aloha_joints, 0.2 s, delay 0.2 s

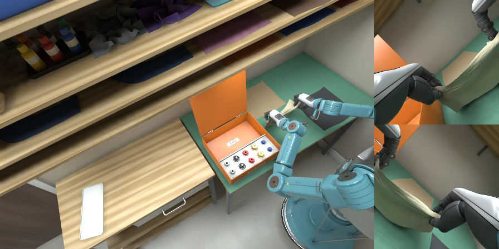R joints 38 23 -53 109 -10 -75 59, 550 -99 105, 37 0 -93, 93 -2 37, 4, tips 15 36 123, 21 49 125, 5 61 123. L joints 37 21 -51 108 -10 -73 56, 553 91 104, 37 -1 -93, -93 2 -37, 0, tips 14 -44 122, 24 -54 125, 4 -59 124. Torso joints 307. Base. Camera 104 701 1178, 54 -15 -83, -48 -86 -16
[0.642, 0.370, -0.893, 1.880, -0.180, -1.279, 0.975, 0.00, 0.014, -0.044, 0.122, 0.024, -0.054, 0.125, 0.004, -0.059, 0.124, 0.662, 0.401, -0.927, 1.898, -0.180, -1.312, 1.036, 0.04, 0.015, 0.036, 0.123, 0.021, 0.049, 0.125, 0.005, 0.061, 0.123, 0.307, 0.000, 0.000, 0.000]

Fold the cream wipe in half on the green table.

[0.501, 0.412, -0.960, 1.902, -0.453, -1.156, 1.141, 0.00, 0.018, -0.060, 0.115, 0.020, -0.040, 0.119, 0.004, -0.055, 0.122, 0.513, 0.434, -0.989, 1.916, -0.471, -1.198, 1.185, 0.01, 0.017, 0.056, 0.116, 0.019, 0.032, 0.117, 0.005, 0.060, 0.122, 0.306, 0.000, 0.000, 0.000]
